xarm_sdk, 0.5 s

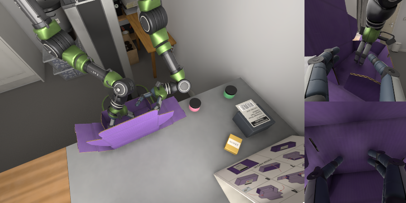R 450 -52 22, 24 4 -97, -2 100 4, 60, tips 0 -39 146, 12 38 146, -12 37 147. L 431 67 91, 43 -90 -1, -90 -43 -8, 71, tips 0 41 149, 12 -46 150, -12 -47 150. Base. Camera 847 -5 753, -54 15 -83, 38 92 -8
right.set_servo_cartesian([449.6, -52.3, 21.5, 177.9, 14.1, -179.3])
right.set_gripper_position(401)
right.move_thumb(0.0, -38.9, 145.6)
right.move_index(11.5, 38.1, 146.4)
right.move_middle(-11.5, 37.4, 146.6)
left.set_servo_cartesian([430.5, 67.0, 90.9, -100.2, -85.1, -144.5])
left.set_gripper_position(476)
left.move_thumb(0.0, 41.0, 149.4)
left.move_index(11.5, -45.9, 150.5)
left.move_middle(-11.5, -47.4, 150.5)
base.move(0.0, 0.0, 0.0)

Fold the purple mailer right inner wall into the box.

right.set_servo_cartesian([449.2, -52.9, 12.6, 176.8, 13.9, -179.3])
right.set_gripper_position(394)
right.move_thumb(0.0, -38.0, 146.5)
right.move_index(11.5, 37.0, 146.7)
right.move_middle(-11.5, 37.9, 147.0)
left.set_servo_cartesian([436.8, 68.8, 90.9, -91.0, -85.7, -152.7])
left.set_gripper_position(395)
left.move_thumb(0.0, 35.8, 146.3)
left.move_index(11.5, -37.4, 147.2)
left.move_middle(-11.5, -36.9, 147.2)
